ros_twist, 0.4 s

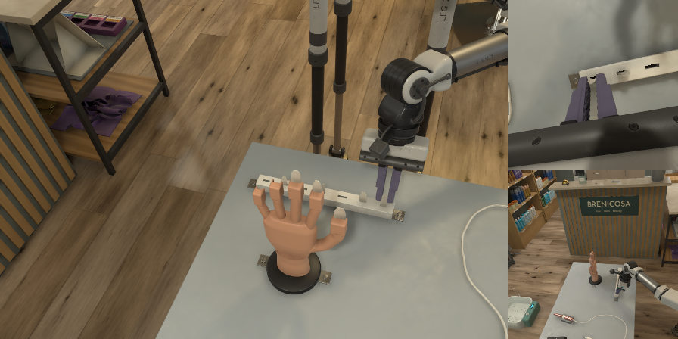R 645 126 51, 34 1 -94, 1 -100 0, 10. Camera 1217 162 780, -58 -31 -75, -36 93 -11

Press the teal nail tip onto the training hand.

twist: {linear: {x: 0.031, y: -0.047, z: 0.177}, angular: {x: 0.00, y: 0.00, z: 0.00}}
gripper: {position: 0.000}
